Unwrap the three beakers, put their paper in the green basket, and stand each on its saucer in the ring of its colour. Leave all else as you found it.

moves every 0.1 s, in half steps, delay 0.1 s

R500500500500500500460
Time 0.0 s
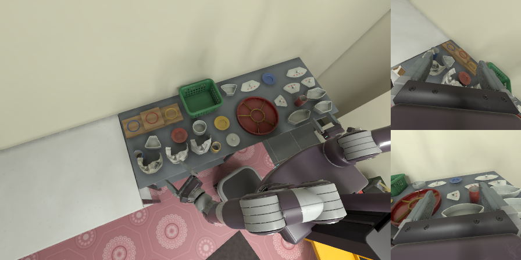C569 R687728363463507592593498538091e737662314 L485701281432529568561469573094e545620245

R490502510495502497460
R476506523488504489464
R463508535481506483500 L498500502
R458510540476508480500
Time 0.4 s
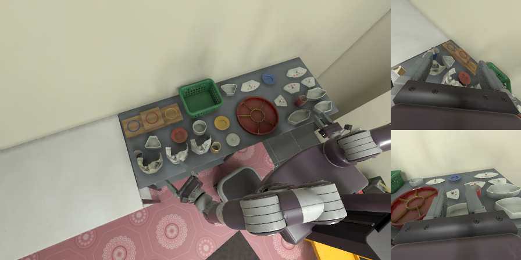C569 R683730367466517592593495535040e733660324 L485701281432528568561469573094e545620245

R453512543474508480500
R453512543474508480500
R452512540472508479500
R452512540469508481500
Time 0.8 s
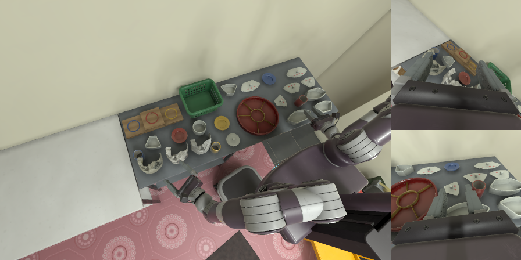C569 R673733377475541588594487533040e712652353 L485701282432529568560469573094e546620245

R452510540471506481500
R450508542471506481500
R455506537473506484500
R465504529478504489500
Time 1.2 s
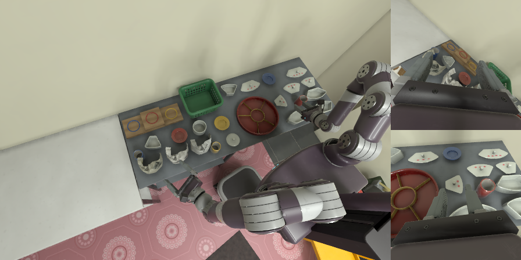C569 R663736385485561578593481533040e677638368 L484701282432529568560469573094e546620245

R478502517485504493500
R492500508493502496500
hold
hold
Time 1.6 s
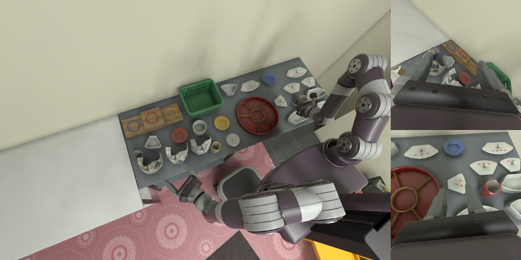C569 R660736388488567573592481533040e668633368 L484701282432529568561469573094e545620245

hold
hold
R500498498
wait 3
B500505500
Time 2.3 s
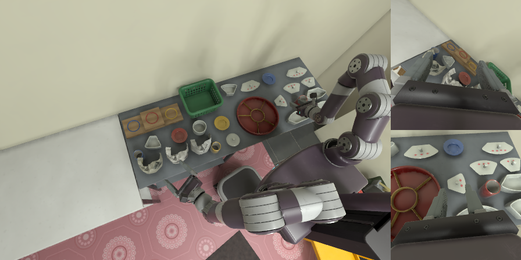C569 R660736388488567573592480533040e668633368 L484701282432529568561469573094e545620245

R500498498 B501512500
B502521500
B503529500
B504537500
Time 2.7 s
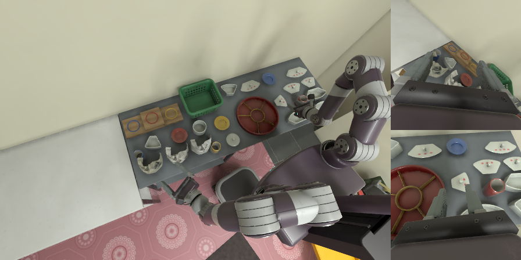C569 R653736384488567573592481533040e660633364 L478701278432529568561469573094e538620241

B505543500
B506549500
B506554500
B506560500
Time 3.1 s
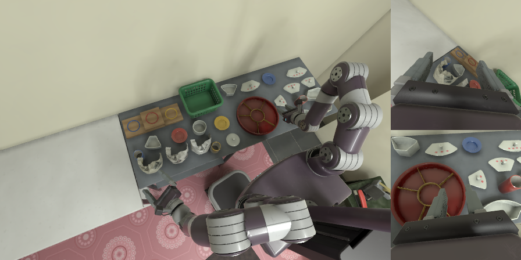C569 R633736375488567573592481533040e641633355 L458701269432529568561469573094e518620232

B506563500
B507567500
B507568500
B507570500
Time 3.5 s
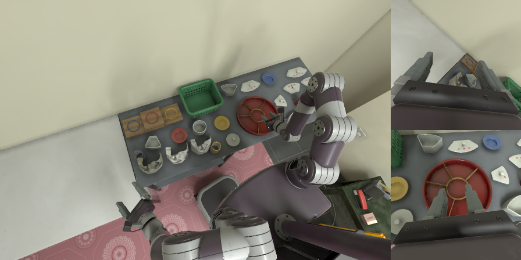C569 R606736362488567573592481533040e615633343 L431701256432529568561469573094e492620219

B507569500
B507568500
B507567500
B507563500
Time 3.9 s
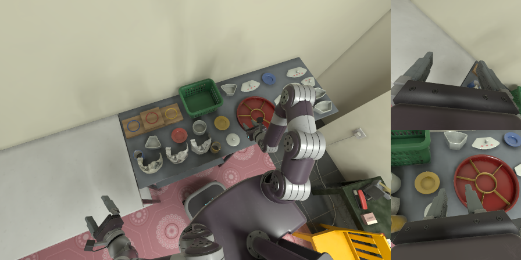C569 R579736349488567573592480533040e587633330 L404701243432529568561469573094e465620206

B507560500
B506555500
B505549500
B504543500
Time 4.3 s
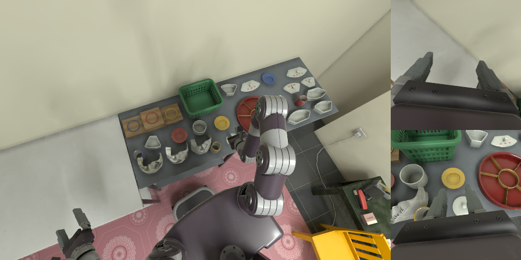C569 R554736337488567573592480533040e565633319 L379701231433529568561469573094e443620196

B504536500
B503529500
B502521500
B501512500
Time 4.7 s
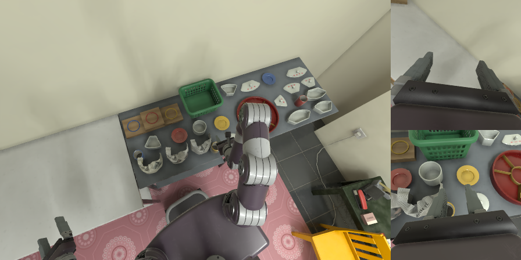C569 R544736333488567573592480533040e553633313 L369702227433529568561469573094e431619190

B501505500
hold
hold
hold
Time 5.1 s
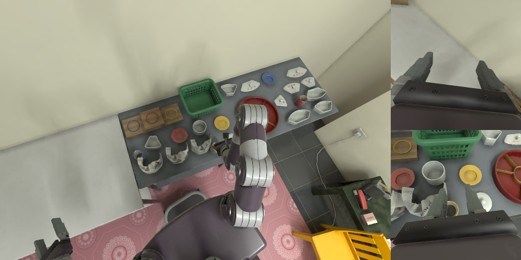C569 R544736332488567573592481533040e552633313 L369701227432529568561469573094e429620189

hold
R497500497500500500497
R480510498500496500500
R466522498500494500500
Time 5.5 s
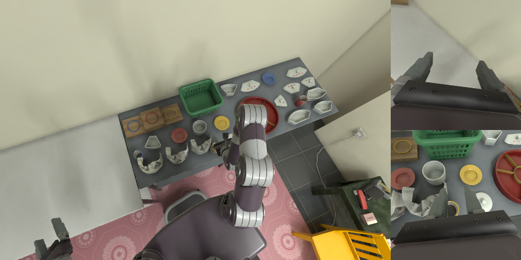C569 R541738332487567573592480535037e550634314 L369701226432529568561469573094e429620189

R460524497500494500500
R462522496500494500500
R478512497
R495502497
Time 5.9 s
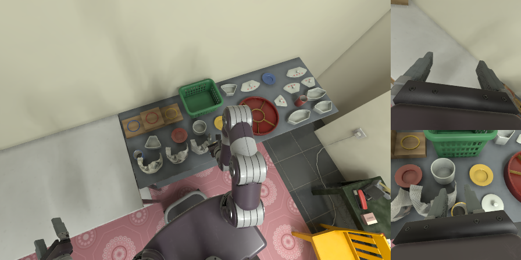C569 R534742332485567573591480537037e541639315 L368701226432529568560469573094e430620190

hold
hold
hold
hold
R496514528502500502500
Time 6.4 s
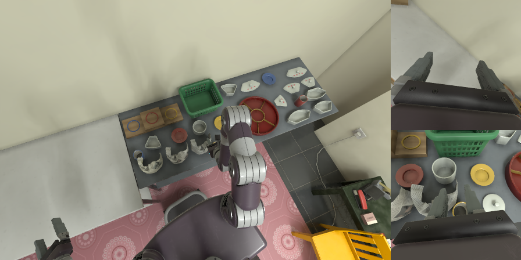C569 R534742332485567573591480537037e541639315 L369701226432529568561469573094e430620189

R490530553
R490542553
R492548543500498500500
R496548526
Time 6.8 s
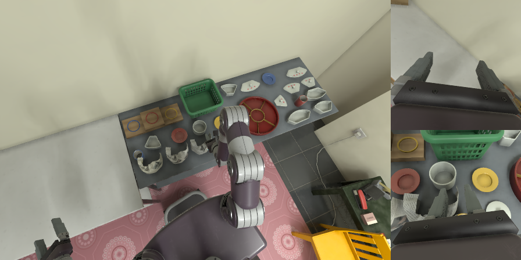C569 R532751343483566573591481538037e540646317 L368701226433529568561469573094e430620189

R499542514
R499524504
R500506498
hold
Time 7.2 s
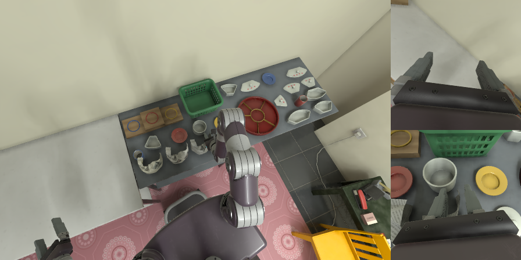C569 R532757345483566573590481538037e540651319 L368701226432529568561469573094e430620189

hold
R502500498500500500463
hold
hold
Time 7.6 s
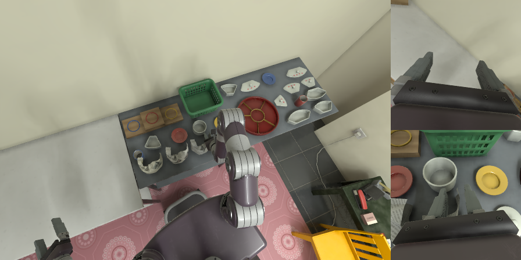C569 R532757345483566573590481538010e540652319 L368701226432529568561469573094e429620189

hold
R498494498
R488472497501498496500
R478446497502494492500
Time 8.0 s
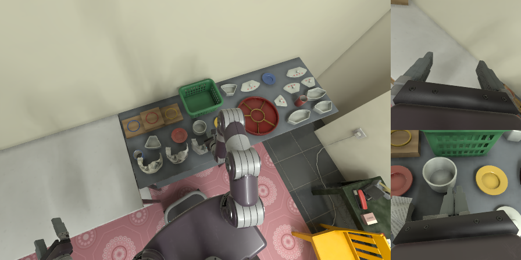C569 R531756344483566573590481538006e538649318 L369701226432529568561469573094e430620189

R475430494502492492500
R477422495501494494500
R482408500501496496500
R487398505
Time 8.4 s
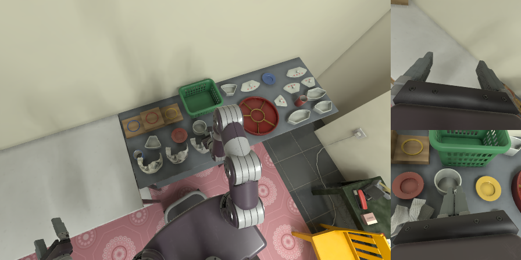C569 R526740344484567573587475542006e533631311 L368701226432529568560469573094e429620190

R495396521502502502500
R501402541502506502500
R506418565501508504500
R510434582501510504500
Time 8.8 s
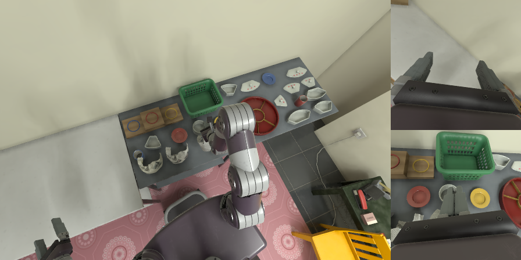C569 R525719351485566574588476540006e536611300 L368701226432529568561469573094e429620189

R513454595501510504500
R514470604501510504500
R515484606502512502500
R515492606503512503500
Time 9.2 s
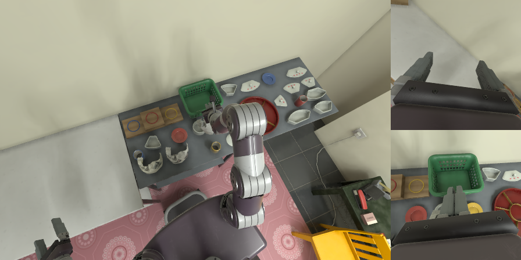C569 R527711372488565575592479533006e539610302 L368701226433529568561469573094e430620189

R515496604505514507500
R515496604504516509500
R515496606503518513500
R515498606503522515500
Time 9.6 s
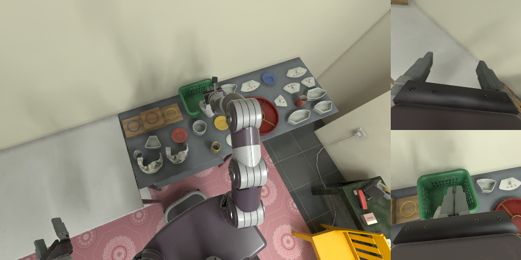C569 R530710396493564577596483522006e540620311 L368701226433529568561469573094e430620189

R514506600502524517500
R513516595504524519500
R512542574504518517500
R508568547504512511500
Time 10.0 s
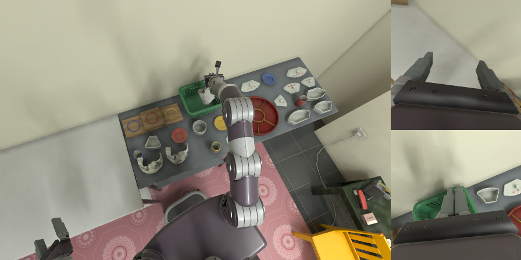C569 R533713418498563578600496506006e541636320 L368701227433529568561469573094e430620189

R504582519503508505500
R500586500
R498588491
R498588489
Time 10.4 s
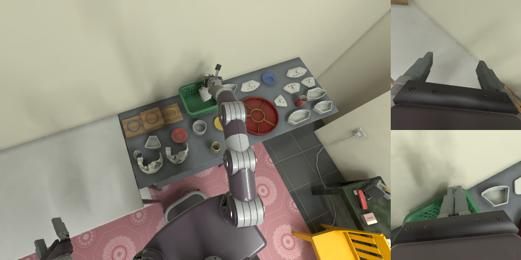C569 R533731422499562578600500501006e540653324 L369701226432529568561469573094e430620189

R500580490
R500566490
R502542492
hold
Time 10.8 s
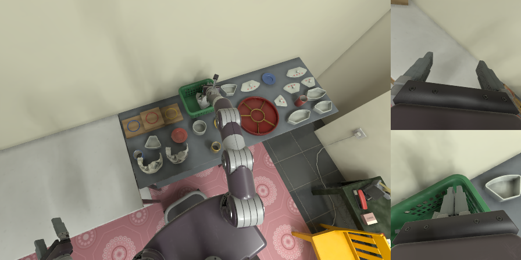C569 R533747421499562579600500501006e540665324 L369701227432529568561469573094e430620189

hold
R501498496
hold
hold
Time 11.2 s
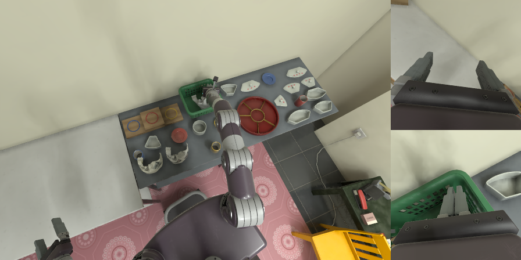C569 R533748421499562579600500501006e540665324 L369701226432529568561469573094e430620189

R500498498
hold
hold
hold
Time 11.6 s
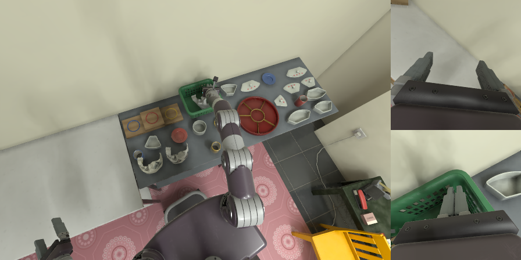C569 R533748421499562579600500501006e540665324 L369701226432529568561469573094e430620189

hold
hold
hold
hold
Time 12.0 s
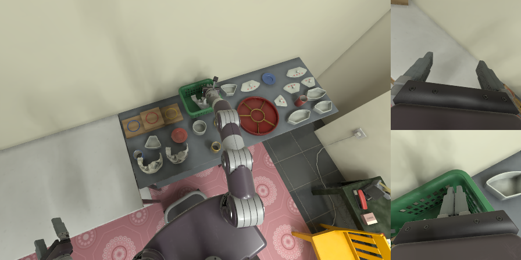C569 R533748421499562579600500501006e540665324 L369701226432529568561469573094e430620189

hold
hold
hold
hold
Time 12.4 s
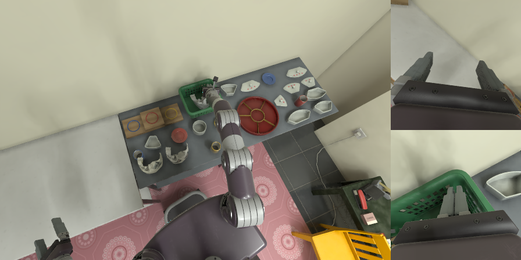C569 R533748421499562579600500501006e540665324 L369701226432529568561469573094e430620189

hold
hold
hold
hold
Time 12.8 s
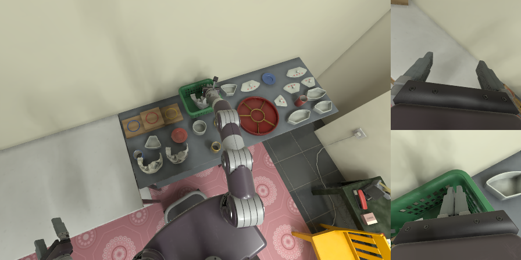C569 R533748421499562579600500501006e540665324 L369701226432529568561469573094e430620189

hold
R500498498500500500532
hold
hold
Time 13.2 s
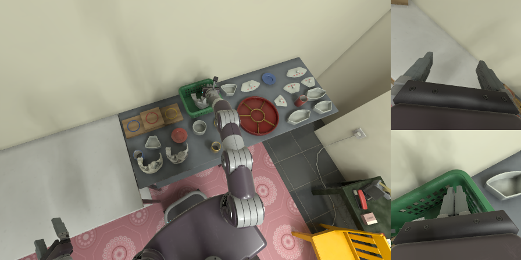C569 R533748421499562579600500501027e540665324 L369701226432529568561469573094e430620189

hold
R501484494
R503452488
R501422480
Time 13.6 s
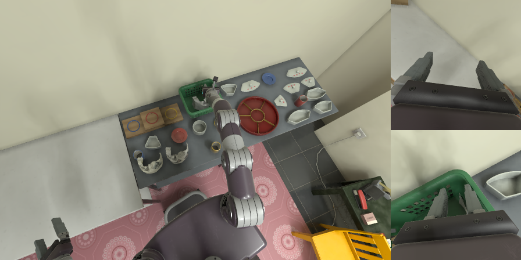C569 R533745420499562579600500501038e540660324 L369701227432529568561469573094e430620189

R497406467500500498500
R491410451498498489500
R482432426497496479500
R474462406496496474500
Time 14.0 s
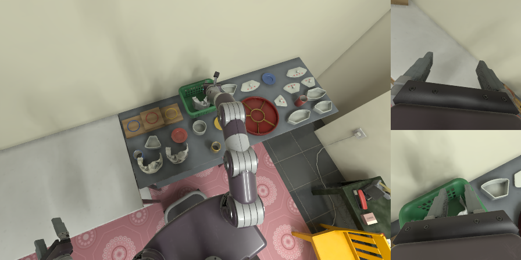C569 R532726412501561579600494503038e537637318 L369701226432529568561469573094e430620189

R472486395495496478500
R471504393496498483500
R471514393497500487500
R469518393496500491500
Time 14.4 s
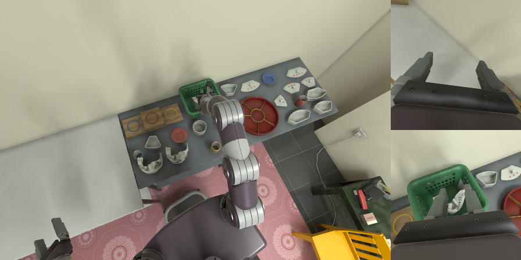C569 R525724389509562578598480506038e528627311 L368701226432529568560469573094e430620189

R468520394495500495500
R469522393495500495500
R469524393497500495500
R468524394497500495500
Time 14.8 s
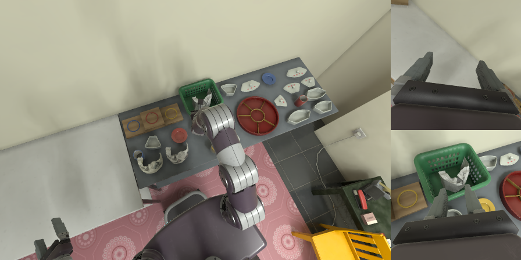C569 R518728366511564576597475507038e518625304 L368701226432529568560469573094e430620189

R468524394497500495500
R468524394497498497500
R468526394497498497500
R468528396497498497500
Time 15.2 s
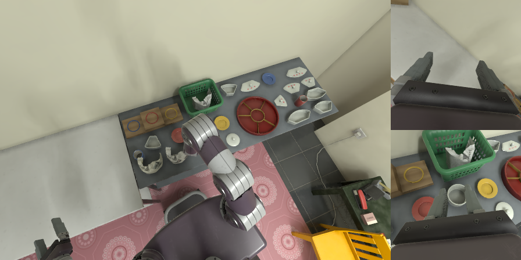C569 R511733343512565575596473508038e504627294 L368701226432529568560469573094e430620190

R470528397496498499500
R471528403498496502500
R474530416497494503500
R480526436497494505500
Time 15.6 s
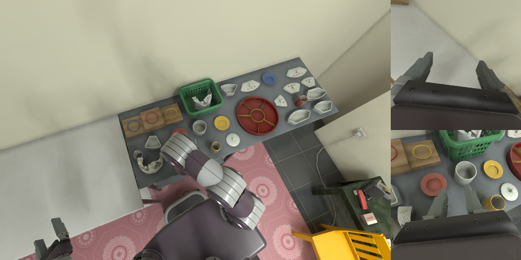C569 R503739322510566575596473511038e492633279 L368701226432529568560469573094e430620190

R491514465
Re513504480
hold
hold
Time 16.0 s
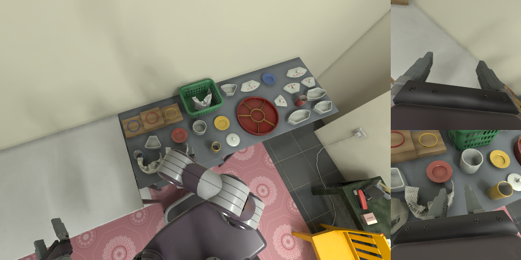C569 R502742315508566574596475513038e494634274 L368701226432529568561469573094e430620190

R500514529500494500500
R500530555500490500500
R501542560500492500500
R501550549500494500500
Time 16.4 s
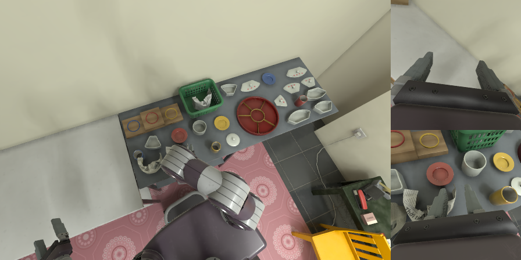C569 R501746323505567575595474517038e496640283 L368701226433529568561469573094e430620189

R501550533
R503544515
R503526503
hold
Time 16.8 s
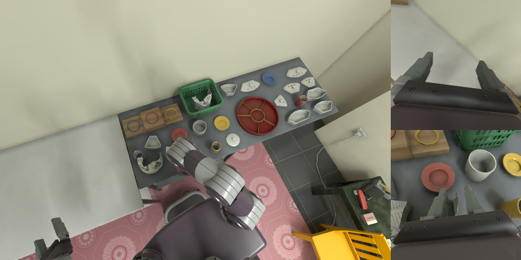C569 R501757329504567575595474519038e497649287 L368701226433529568561469573094e430620189

hold
hold
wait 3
R504498501
hold
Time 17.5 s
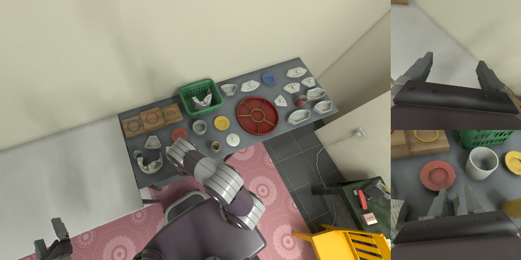C569 R501757329503567575595474519038e497649288 L368701226432529568561469573094e430620189

hold
hold
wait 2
R502500498502500500462
hold
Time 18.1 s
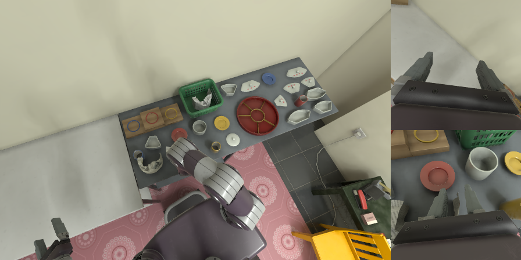C569 R501757329503566575595474519017e497650288 L368701226432529568561469573094e430620189

R502498500500500500500
hold
hold
R495480493
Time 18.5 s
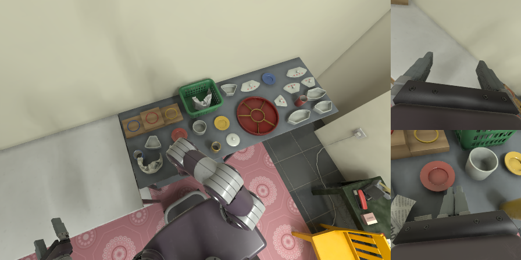C569 R501757330503566575595474519006e497650288 L368701226432529568561469573094e430620189

R487454487
R483434484
R483424484
R484410488
